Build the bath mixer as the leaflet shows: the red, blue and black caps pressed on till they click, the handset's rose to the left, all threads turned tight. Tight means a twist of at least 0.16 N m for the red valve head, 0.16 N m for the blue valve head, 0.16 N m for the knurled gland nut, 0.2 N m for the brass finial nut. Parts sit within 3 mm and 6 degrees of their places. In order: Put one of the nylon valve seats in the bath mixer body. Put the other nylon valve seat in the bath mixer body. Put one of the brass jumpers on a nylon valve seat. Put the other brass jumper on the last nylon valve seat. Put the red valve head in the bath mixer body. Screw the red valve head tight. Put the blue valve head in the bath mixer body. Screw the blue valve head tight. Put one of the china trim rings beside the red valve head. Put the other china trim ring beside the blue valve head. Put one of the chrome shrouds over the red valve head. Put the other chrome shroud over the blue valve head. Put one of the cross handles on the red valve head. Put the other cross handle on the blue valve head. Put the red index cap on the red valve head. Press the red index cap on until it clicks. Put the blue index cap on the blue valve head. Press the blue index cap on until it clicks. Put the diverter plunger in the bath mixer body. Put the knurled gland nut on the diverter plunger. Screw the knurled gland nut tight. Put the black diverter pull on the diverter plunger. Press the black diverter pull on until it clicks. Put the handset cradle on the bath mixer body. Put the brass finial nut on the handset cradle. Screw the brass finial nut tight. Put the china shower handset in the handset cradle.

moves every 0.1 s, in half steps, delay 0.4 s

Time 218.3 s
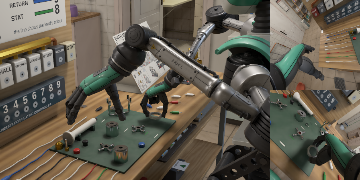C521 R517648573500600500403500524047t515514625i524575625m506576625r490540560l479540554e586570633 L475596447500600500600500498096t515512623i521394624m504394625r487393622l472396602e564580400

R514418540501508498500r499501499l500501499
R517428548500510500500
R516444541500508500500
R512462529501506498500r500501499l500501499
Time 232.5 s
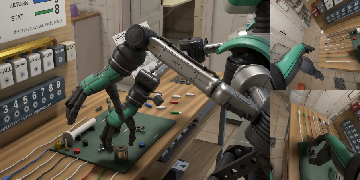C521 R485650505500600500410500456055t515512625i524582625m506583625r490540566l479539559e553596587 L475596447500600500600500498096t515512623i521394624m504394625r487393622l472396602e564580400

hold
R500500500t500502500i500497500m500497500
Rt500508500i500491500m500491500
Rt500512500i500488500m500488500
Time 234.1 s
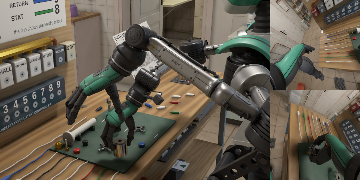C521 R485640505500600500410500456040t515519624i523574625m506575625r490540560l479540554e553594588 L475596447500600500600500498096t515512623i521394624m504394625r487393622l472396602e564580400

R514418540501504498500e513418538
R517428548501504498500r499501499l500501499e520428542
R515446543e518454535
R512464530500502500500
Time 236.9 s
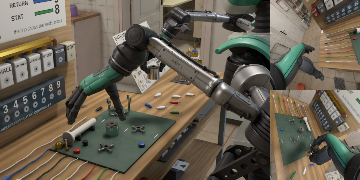C521 R519610591500600500402500479040t516519624i524574625m506575625r490543556l478542550e610575642 L475596447500600500600500498096t515512623i521394624m504394625r487393622l472396602e564579400

R540500600501508498500
R538498599500508500500
R537498601500508500500
R537500601501508498500
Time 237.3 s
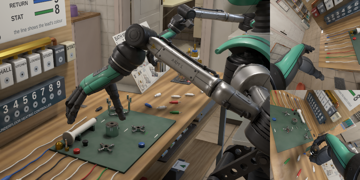C521 R527610613500600500401500485040t516519624i524574625m506575625r490543556l478542550e628576643 L475596447500600500600500498096t515512623i521394624m504394625r487393622l472396602e564579400

R538498599501508498500
R538498599500508500500
R540500600500508500500
R540498600500508500500
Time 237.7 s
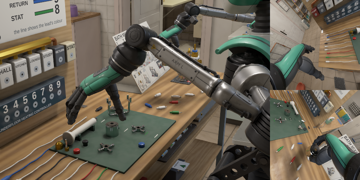C521 R534610632500600500401500490040t516519624i524574625m506575625r490543556l478542550e640577641 L475596447500600500600500498096t515512623i521394624m504394625r487393622l472396602e564579400

R538498599501508498500
R538498599501508498500
R538500599502508501500
R538498599502508501500
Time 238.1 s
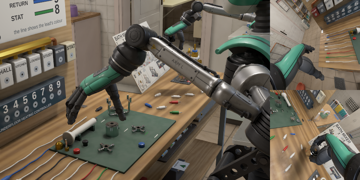C521 R544610657500600499400500496040t516519624i524574625m506575625r490543556l478542550e647578639 L475596447500600500600500498096t515512623i521394624m504394625r487393622l472396602e564579400

R538498599500508500500
R536498594501508498500
R532498586503508499500t500514498
R525498568502506501500
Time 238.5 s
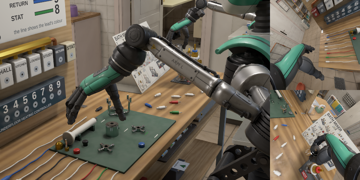C521 R552610679500600500400500502040t516519624i524574625m506575625r490543556l478542550e647578639 L475596447500600500600500498096t515512623i521394624m504394625r487393622l472396602e564579400

R518498546500504500500e485494505
R509498521
hold
hold
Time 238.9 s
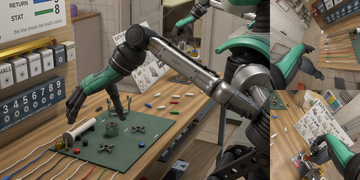C521 R558610695500600500400500507040t515519624i524574625m506575625r490543556l478542550e642578641 L475596448500600500600500498096t515512623i521394624m504394625r487393622l472396602e564579400

R500498500
hold
hold
hold
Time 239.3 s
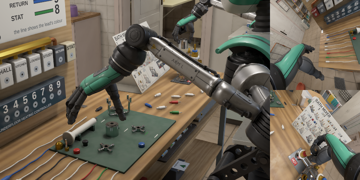C521 R559610697500600500400500508040t515519624i524574625m506575625r490543556l478542550e641577641 L475596447500600500600500498096t515512623i521394624m504394625r487393622l472396602e564579400

R498508499502500501500
R496518499
R499522497
R500516500
R500514500
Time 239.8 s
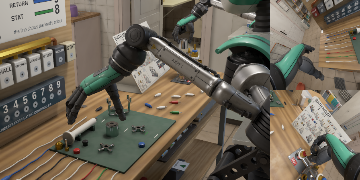C521 R559610697500600500400500508040t515519624i524574625m506575625r490543556l478542550e641578641 L475596447500600500600500498096t515512623i521394624m504394625r487393622l472396602e564579400

R501514498
R501520498
R502528501
R502532501
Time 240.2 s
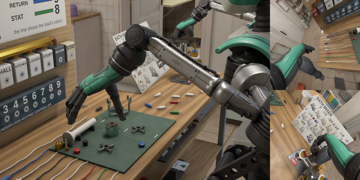C521 R559615697500600500400500508040t515519624i524574625m506575625r490543556l478542550e642578641 L475596447500600500600500498096t515512623i521394624m504394625r487393622l472396602e564579400

R500534500
R500532500
R501532498
R501530498
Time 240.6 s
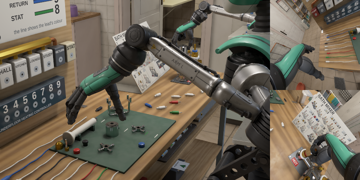C521 R559621697500600500400500508040t515519624i524574625m506575625r490543556l478542550e642579640 L475596447500600500600500498096t515512623i521394624m504394625r487393622l472396602e564579400

R501528498
R500520500
R500514500
R500506500
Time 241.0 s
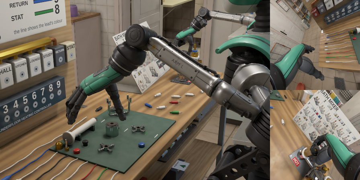C521 R559628697500600500400500508040t515519624i524574625m506575625r490543556l478542550e643580640 L475596447500600500600500498096t515512623i521394624m504394625r487393622l472396602e564579400

hold
hold
R500500500t501511498i499495499m500494498
Rt500504500i500498500m500498500
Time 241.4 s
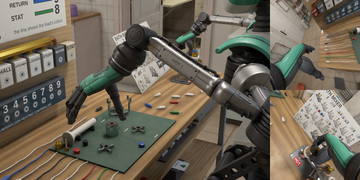C521 R559632697500600500400500508040t515519624i524574625m506575625r490543556l478542550e643581640 L475596447500600500600500498096t515512623i521394624m504394625r487393622l472396602e564579400

Rt500499500i500501500m500501500
R501496498t500499500i500501500m500501500
Rt500499500i500502500m500502500
Rt500498500i500503500m500502500
R500500500t500494500i500506500m500506500r500499501l500499501
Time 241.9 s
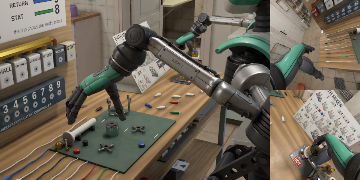C521 R559632698500600500400500508042t515518625i524574625m506575625r490543556l478542550e643581640 L475596447500600500600500498096t515512623i521394624m504394625r487393622l472396602e564579400

Rt500493500i500506500m500506500r500499502l501497503
Rt500495500r500498506l500499504
Rr500499504l500499503
R500498500l501499505
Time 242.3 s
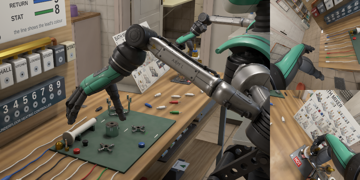C521 R559632697500600500400500508047t515516625i524577625m506578625r490543556l478542550e643581640 L475596447500600500600500498096t515512623i521394624m504394625r487393622l472396602e564579400

R500486500i499501500r500498503l501499504
R500470500r500498503l501500504
R500448500r500499503l500500502
R496432494
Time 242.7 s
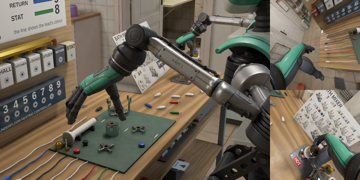C521 R559632697500600500400500508058t515510625i524582625m506583625r490541561l478539556e643581640 L475596447500600500600500498096t515512623i521394624m504394625r487393622l472396602e564579400

R482434469r500501501
R467446442500502500500r500501501
R457468420r500501501
R450488409500504500500
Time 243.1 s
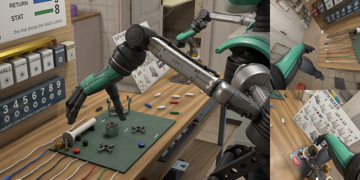C521 R559622697500600501400500508058t515510625i523583625m506583625r490539564l479539559e643580640 L475596447500600500600500498096t515512623i521394624m504394625r487393622l472396602e564579400

R448500404r500500501
R446502403498502499500
R446500403498504499500
R446500403e482496508
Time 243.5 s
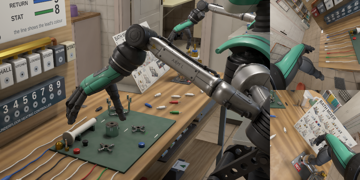C521 R551614684500600501400500509058t515510625i523583625m506583625r490540565l479539559e645579640 L475596447500600500600500498096t515512623i521394624m504394625r487393622l472396602e564579400

R448500404499502502500e477494508
R447498406499502502500e468496509
R447500406500504500500
R446498403
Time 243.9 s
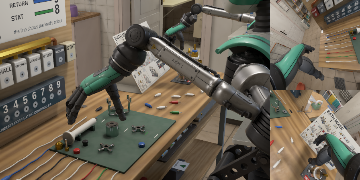C521 R540615663500600500401500512058t515510625i523583625m506583625r490540566l479539559e643578640 L475596447500600500600500498096t515512623i521394624m504394625r487393622l472396602e564579400

R446500403500502500500
R448500404500504500500
R446498403e429492504
R446498403499502502500e423490499
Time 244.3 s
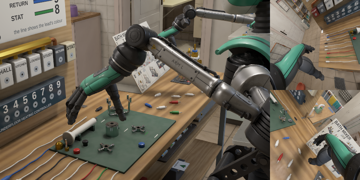C521 R528615642500600501401500514058t515510625i523583625m506583625r490540566l479539559e634578642 L475596447500600500600500498096t515512623i521394624m504394625r487393622l472396602e564580400

R448500404499504502500e416494494
R448500404e414494489
R448500404500502500500e409490481
R448498404500502500500
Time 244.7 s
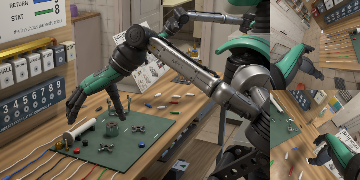C521 R517615621500600501401500516058t515510625i523583625m506583625r490540566l479539559e618577643 L475596447500600500600500498096t515512623i521394624m504394625r487393622l472396602e564579400

R448502404500504500500
R448500404
R446500403499502502500e413490454
R446500403499504502500
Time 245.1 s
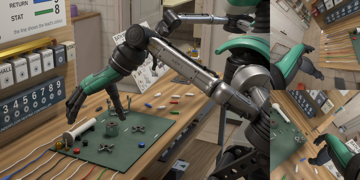C521 R505615600500600500402500518058t515510625i523583625m506583625r490540566l479539559e599575639 L475596447500600500600500498096t515512623i521394624m504394625r487393622l472396602e564579400

R447498406
R450500405501502503500
R453512408502502501500e429500429
R454526415500502500500e438504428
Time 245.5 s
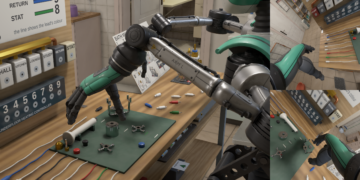C521 R492615577501600500402501521058t515510625i523583625m506583625r490540566l479539559e579574629 L475596447500600500600500498096t515512623i521394624m504394625r487393622l472396602e564579400

R459546430499502502500e452516438
R468562444499502502500e464526449
R483576463499502502500e478534468
R490578481e488536480
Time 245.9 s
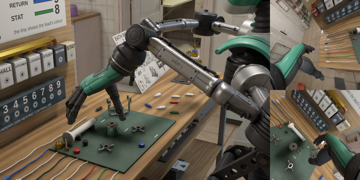C521 R481618557501600501403501523058t515510625i523583625m506583625r490540566l479539559e563574614 L475596447500600500600500498096t515512623i521394624m504394625r487393622l472396602e564579400

R496568494e495532491
R499548497
R500526500
hold
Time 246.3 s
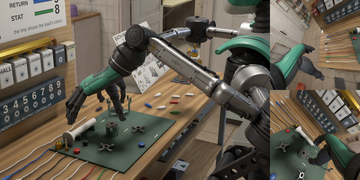C521 R476633548501600500403500525058t515510625i523583625m506583625r490540566l479539559e558580605 L475596447500600500600500498096t515512623i521394624m504394625r487393622l472396602e564579400

hold
hold
hold
R502516501
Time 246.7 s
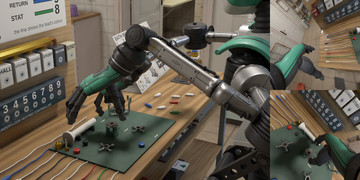C521 R476640548500600500403500525058t515510625i523583625m506583625r490540566l479539559e557583605 L475596447500600500600500498096t515512623i521394624m504394625r487393622l472396602e564580400

R503532499
R503544499
R503548499
R500542500
R500530500
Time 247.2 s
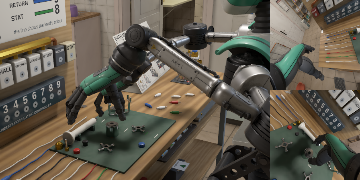C521 R476642548500600500403500524058t515510625i523583625m506583625r490540566l479539559e558585605 L475596447500600500600500498096t515512623i521394624m504394625r487393622l472396602e564580400

R500514500
hold
hold
Rt500503500i500497500m500497500
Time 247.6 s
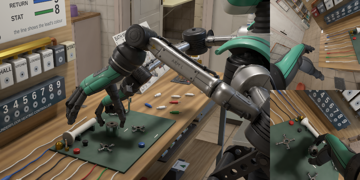C521 R476652548500600500403500525058t515510625i523583625m506583625r490540566l479539559e558590604 L475596447500600500600500498096t515512623i521394624m504394625r487393622l472396602e564580400

Rt500508500i500492500m500492500
Rt500512500i500488500m500488500
Rt500507500i500493500m500493500
Ri501500500m500500499r500500499
Rt500508498i500499499m500498498r500500497l501501498
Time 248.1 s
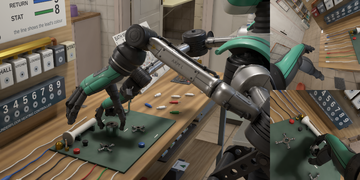C521 R476652548500600500403500525052t515513625i523580625m506580625r490540566l479539559e558590604 L475596447500600500600500498096t515512623i521394624m504394625r487393622l472396602e564580400

Rt501513497i499496499m500495498
Ri499495499r500500497l501500497
Rt501513498i499492499m500491499r500500497l500500498
R500486500r500500497l500500498
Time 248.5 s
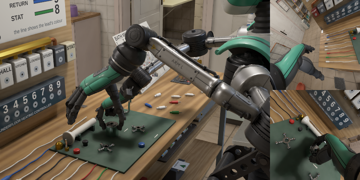C521 R476652548500600500403500525043t515517625i524575625m506576625r490540566l479539559e558590604 L475596447500600500600500498096t515512623i521394624m504394625r487393622l472396602e564580400

R500468500r500500497l500500498e500478504
R500444500m500493498r500500497l500501498e500468506
R501426503e503464510
R501414503r500501498l500501498e501460507
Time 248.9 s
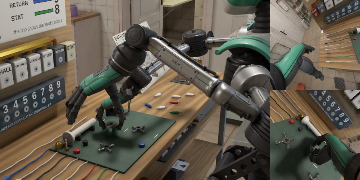C521 R476652548500600500403500525040t515519624i523574625m506574625r490540561l479539556e558590604 L475596447500600500600500498096t515512623i521394624m504394625r487393622l472396602e564580400

R501406503e503456508
R506408511500502500500e506458511
R514412525500504500500r499501499l500501498e513460520
R522418537500506500500e520462530
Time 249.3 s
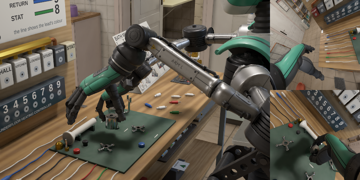C521 R476640548500600500403500525040t515518624i523573625m506574625r490540559l479540553e558582605 L475596447500600500600500498096t515512623i521394624m504394625r487393622l472396602e564579400

R523430544501508498500e522470530
R519446538501506498500r500501499e520476525
R515462527498504499500
R507480514
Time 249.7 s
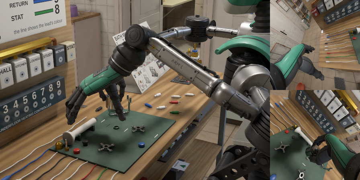C521 R479618553499600500404499527040t515518624i523573625m506574625r490541557l478542551e561573610 L475596447500600500600500498096t515512623i521394624m504394625r487393622l472396602e564579400

hold
R500498500
hold
hold
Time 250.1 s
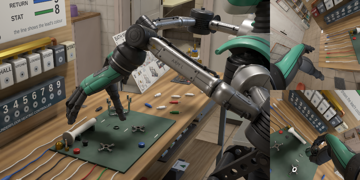C521 R482610559500600499405500530040t515518624i523573625m506574625r490542556l478542551e564570614 L475596447500600500600500498096t515512623i521394624m504394625r487393622l472396602e564580400

R512498520502504501500
R522498541500508500500
R536498566500512500500
R546498583500514500500e555500556
R553498594501516498500e568498562
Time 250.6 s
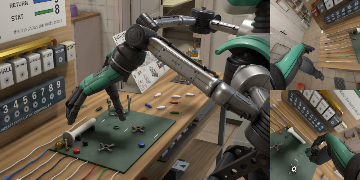C521 R482610559500600500405500530040t515518624i523573625m506574625r490542556l478542551e565570615 L475596447500600500600500498096t515512623i521394624m504394625r487393622l472396602e564580400

R553498599501516498500e570500556
R553498599501516498500e577504555
R554498597500518500500e577504546
R556498598500518500500
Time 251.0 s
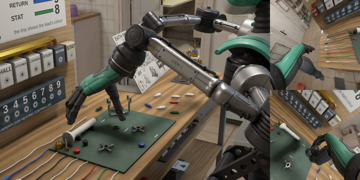C521 R491610574499600500408499539040t515518624i523573625m506574625r490542556l478542551e576570626 L475596447500600500600500498096t515512623i521394624m504394625r487393622l472396602e564579400

R555500600501516498500
R555500600501516498500
R553498599501518498500
R553498599501518498500e579500517
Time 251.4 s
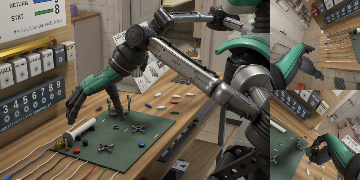C521 R502610595499600500414499551040t515518624i523573625m506574625r490542556l478542551e593572637 L475596447500600500600500498096t515512623i521394624m504394625r487393622l472396602e564579400

R554498597500516500500
R554498597500516500500
R556498598501518498500
R553498599501518498500
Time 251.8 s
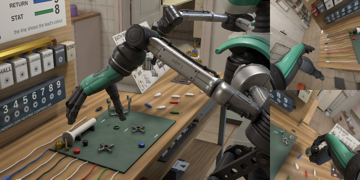C521 R514610617500600500421500561040t515518624i523573625m506574625r490542556l478542551e611574642 L475596447500600500600500498096t515512623i521394624m504394625r487393622l472396602e564579400

R553498599500518500500
R554498597500518500500
R556498598500516500500
R554498597500516500500
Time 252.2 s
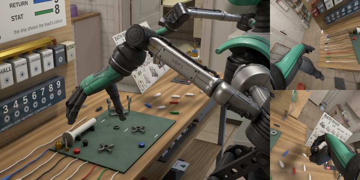C521 R526610638500600500430500571040t515518624i523573625m506574625r490542556l478542551e627575643 L475596447500600500600500498096t515512623i521394624m504394625r487393622l472396602e564579400

R553498599501518498500
R553498599503518499500
R554498597502518501500
R556498598500518500500
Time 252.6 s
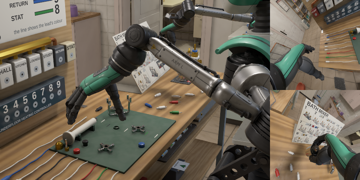C521 R538610660500600500439500579040t515518624i523573625m506574625r490542556l478542551e638577641 L475596447500600500600500498096t515512623i521394624m504394625r487393622l472396602e564579400

R556498598500516500500
R554498597502516501500
R554498597502518501500
R554498597503518499500
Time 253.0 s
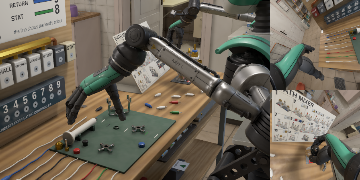C521 R551610684500600499451500587040t515518624i523573625m506574625r490542556l478542551e644577640 L475596447500600500600500498096t515512623i521394624m504394625r487393622l472396602e564579400

R552498596501516498500
R551498598500516500500e480494507
R552498596502518501500e475492507
R551496594504518500500e467492508
